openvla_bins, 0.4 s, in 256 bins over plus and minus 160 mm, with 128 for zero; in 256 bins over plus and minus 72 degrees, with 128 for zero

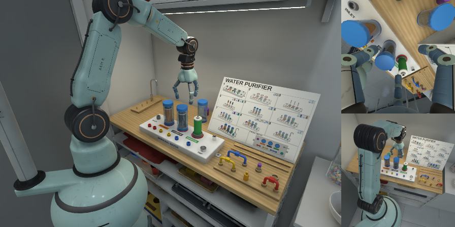R 86 -82 952, 6 87 49, 94 11 -31, 92, tips 0 -53 146, 47 27 147, -46 27 147. Base. Camera 591, -5 -88 -48

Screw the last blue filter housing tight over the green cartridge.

147 122 148 124 65 93 165 128 128 128 128 128 128 128 128 128 128 128 128
